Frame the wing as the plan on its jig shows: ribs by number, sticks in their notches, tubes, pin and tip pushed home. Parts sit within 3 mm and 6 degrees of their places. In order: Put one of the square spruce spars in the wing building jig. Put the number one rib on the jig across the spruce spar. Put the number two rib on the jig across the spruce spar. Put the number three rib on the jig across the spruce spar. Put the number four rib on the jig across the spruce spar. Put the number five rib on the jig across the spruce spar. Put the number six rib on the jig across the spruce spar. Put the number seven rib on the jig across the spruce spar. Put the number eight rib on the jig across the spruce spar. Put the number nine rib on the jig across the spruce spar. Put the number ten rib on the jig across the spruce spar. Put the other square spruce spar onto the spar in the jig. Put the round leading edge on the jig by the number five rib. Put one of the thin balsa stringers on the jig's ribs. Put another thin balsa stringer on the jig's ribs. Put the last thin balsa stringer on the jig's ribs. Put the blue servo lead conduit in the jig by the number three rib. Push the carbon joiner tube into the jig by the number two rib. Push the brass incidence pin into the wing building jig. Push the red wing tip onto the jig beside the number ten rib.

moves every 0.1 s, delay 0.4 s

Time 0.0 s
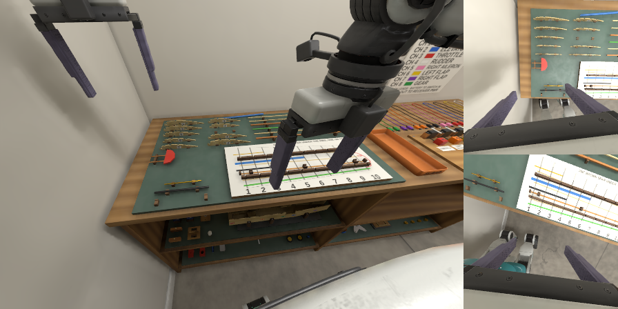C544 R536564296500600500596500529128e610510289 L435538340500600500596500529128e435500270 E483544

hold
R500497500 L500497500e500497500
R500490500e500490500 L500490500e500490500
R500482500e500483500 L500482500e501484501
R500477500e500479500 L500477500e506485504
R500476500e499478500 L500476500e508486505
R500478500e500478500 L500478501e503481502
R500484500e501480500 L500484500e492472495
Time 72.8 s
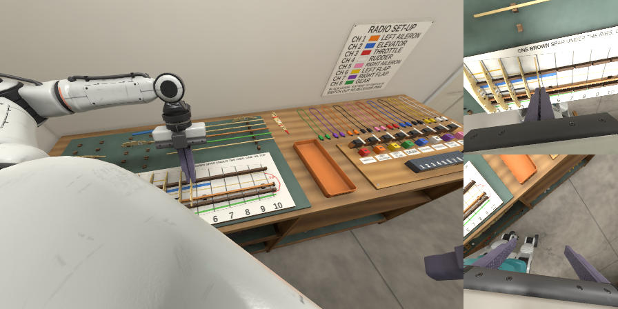C549 R577562242500600500583500444128e618508180 L468606310506594466598500518002e392541312 E534549

hold
L500500501
hold
hold
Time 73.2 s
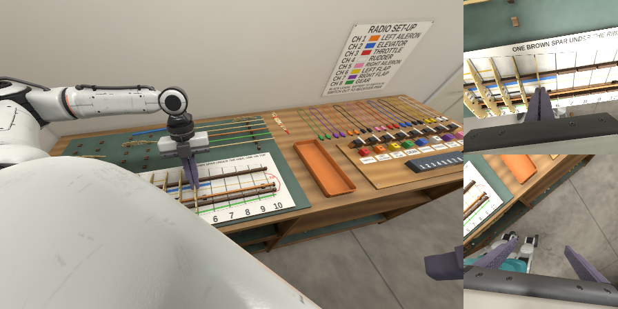C549 R577562242500600500583500444128e618508180 L469612309507594466598500520002e392542312 E534549

hold
L500502500
L500503500
L500503500
L500502500
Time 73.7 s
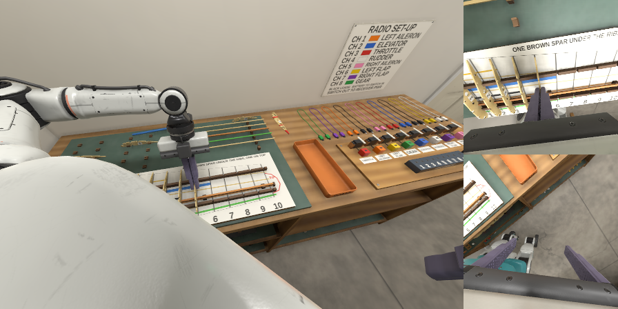C549 R577562242500600500583500444128e618508180 L469612309507594466598500520002e392542312 E534549

L500502500
L500502500
L500503500
L500504500
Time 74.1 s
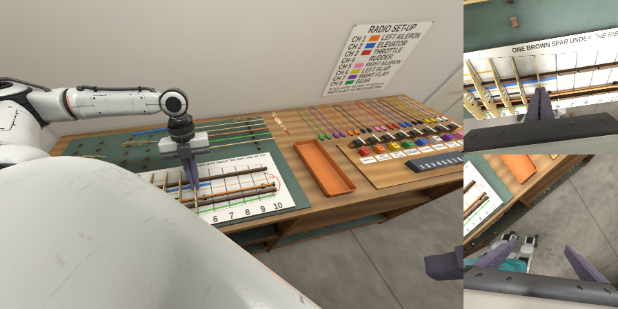C549 R577562242500600500583500444128e618508180 L469613309507594466598500520002e392542312 E534549

hold
hold
hold
L500501500
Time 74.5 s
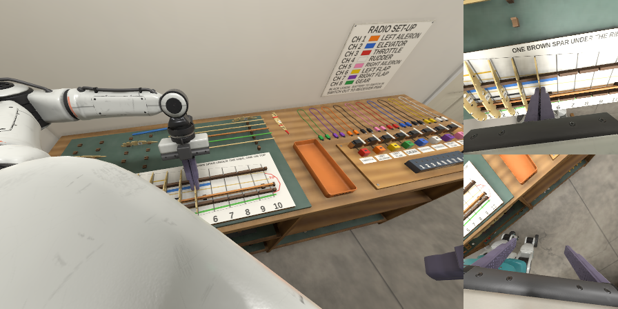C549 R577562242500600500583500444128e618508180 L469614310507594467598500520002e393542312 E534549

L500502500500500500520
hold
hold
hold
hold
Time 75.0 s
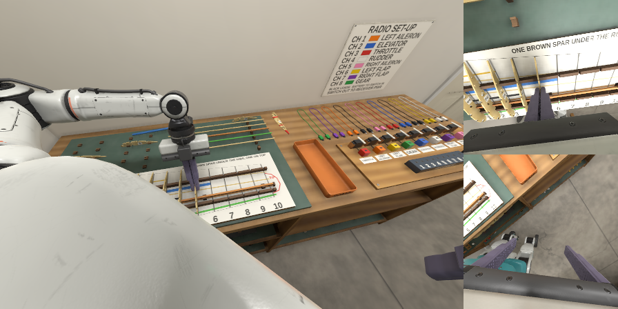C549 R577562242500600500583500444128e618508180 L469615309507594466598500520002e393542312 E534549

hold
L500498500
L500486500
L497475501500501500500
L482475505500506500500
